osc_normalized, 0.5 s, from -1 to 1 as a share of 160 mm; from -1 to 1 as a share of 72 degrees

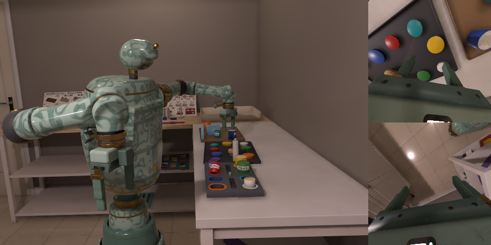R 341 -563 192, 1 0 -100, -1 100 0, 110. L 341 591 107, 0 -1 -100, 42 91 -1, 68. Base. Camera 751 -1143 490, -36 91 -19, 93 36 -4

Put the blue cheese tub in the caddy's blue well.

[0.000, 0.000, 0.000, 0.000, 0.000, 0.000, -1.00, -0.054, 0.710, -0.002, 0.000, 0.002, 0.000, -0.23, 0.000, 0.000, 0.000]
